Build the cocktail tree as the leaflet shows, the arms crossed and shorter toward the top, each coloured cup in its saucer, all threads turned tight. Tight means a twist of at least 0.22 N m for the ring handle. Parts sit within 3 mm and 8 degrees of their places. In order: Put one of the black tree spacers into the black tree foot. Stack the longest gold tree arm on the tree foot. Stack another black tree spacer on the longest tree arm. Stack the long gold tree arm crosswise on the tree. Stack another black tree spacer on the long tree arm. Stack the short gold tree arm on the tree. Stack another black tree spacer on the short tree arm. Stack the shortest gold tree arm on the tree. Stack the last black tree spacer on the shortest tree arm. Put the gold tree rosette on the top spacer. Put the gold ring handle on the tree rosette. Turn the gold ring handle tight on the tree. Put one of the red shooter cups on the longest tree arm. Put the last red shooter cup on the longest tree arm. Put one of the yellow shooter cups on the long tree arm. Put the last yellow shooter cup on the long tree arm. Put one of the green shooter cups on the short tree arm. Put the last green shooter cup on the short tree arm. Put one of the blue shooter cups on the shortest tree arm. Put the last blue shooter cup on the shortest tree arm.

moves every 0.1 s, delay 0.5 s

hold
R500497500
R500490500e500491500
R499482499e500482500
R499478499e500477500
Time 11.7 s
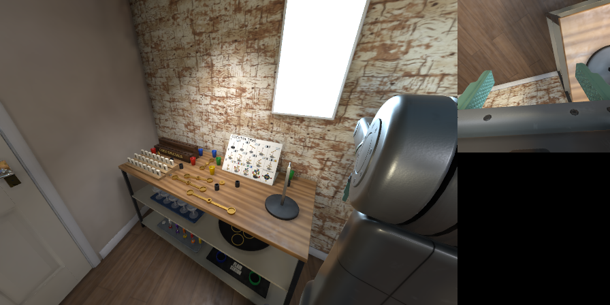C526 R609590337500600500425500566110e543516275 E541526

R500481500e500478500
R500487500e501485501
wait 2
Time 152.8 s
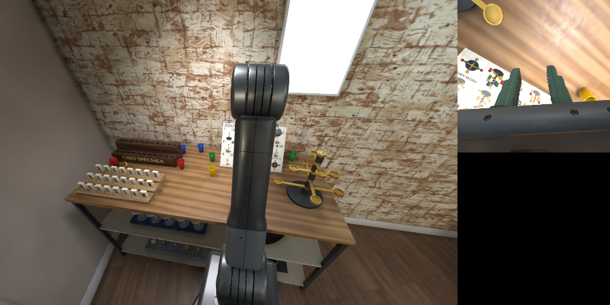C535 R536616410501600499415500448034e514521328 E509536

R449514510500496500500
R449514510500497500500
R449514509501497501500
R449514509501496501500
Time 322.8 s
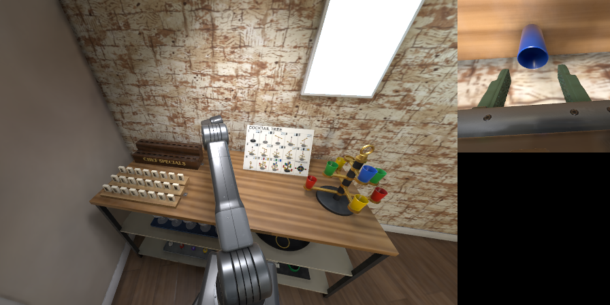C535 R488654495506591540401500514063e489577382 E509536

hold
R502498499
R503498499
hold
hold
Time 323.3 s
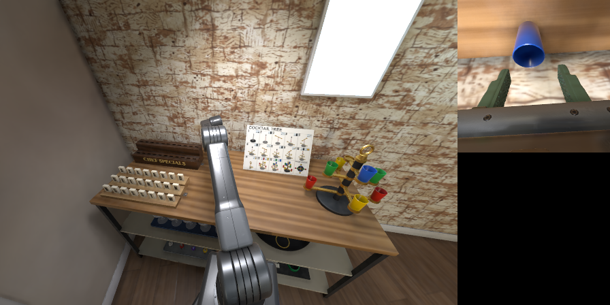C535 R487654496506591540401500514063e489578382 E509536

hold
R501504499500500500495
R501511499
R502518499
R503521498
R503519498
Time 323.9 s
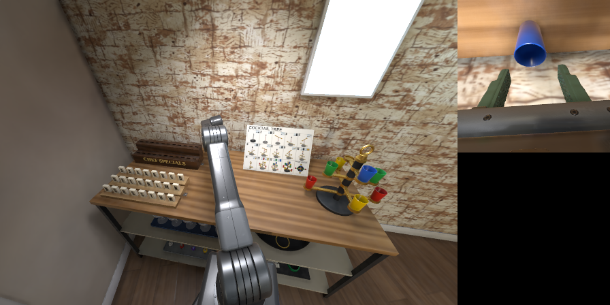C535 R488654496506591540401500514063e489578382 E509536

R502514498
R501506499
hold
hold
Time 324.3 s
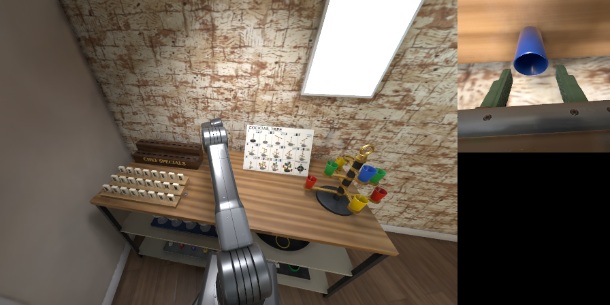C535 R489663496506591540401500514058e489581384 E509536

R500499499500501500483
hold
hold
hold
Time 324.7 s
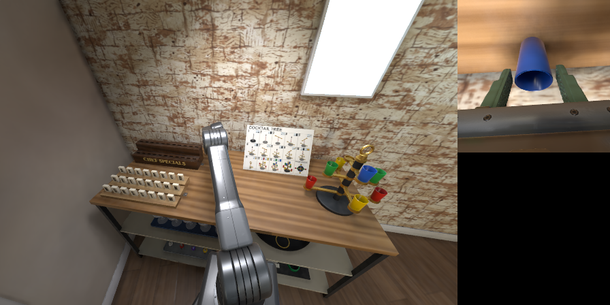C535 R489665496506591540401500514058e489582384 E509536

hold
hold
hold
hold
R501493498
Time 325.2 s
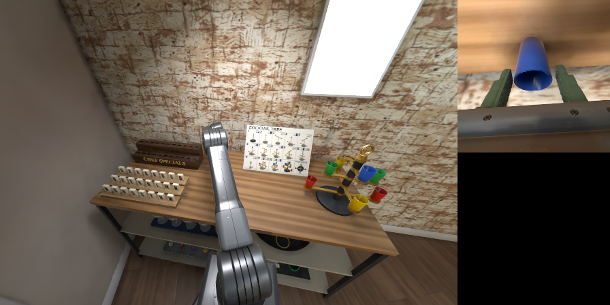C535 R489665496507591540401500515045e489583384 E509536

R502487497
R504479490500502501500
R507474481500505501500
R512471469500509500500
R515472459500512500500
R517472454500513500500
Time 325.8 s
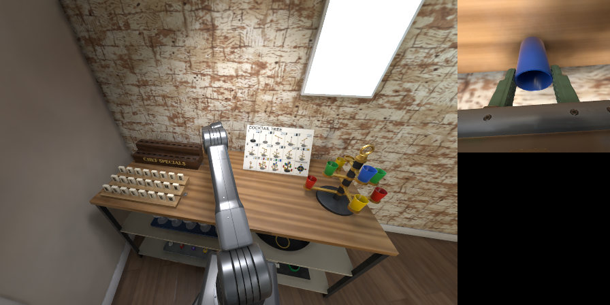C535 R489662495507591540401500515045e489581383 E509536

R519472453499514500500
R522473455499515500500
R525474456499516500500
R530475459499517499500
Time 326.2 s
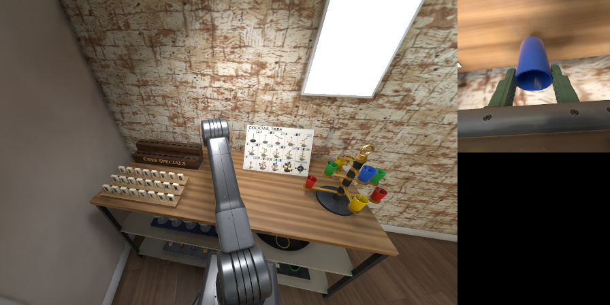C535 R493652484511591540404499527045e491563375 E509536

R535475462500517499500
R540477465500518500500
R543478468500519500500
R545480472500519499500
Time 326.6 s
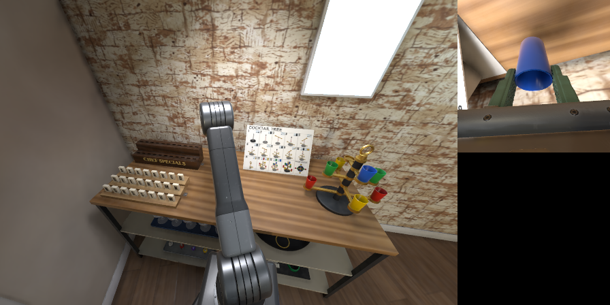C535 R502641465518591536412499547045e494545361 E509536

R548481475500519499500
R550482477500519499500
R550483478500519499500
R550484480501518498500
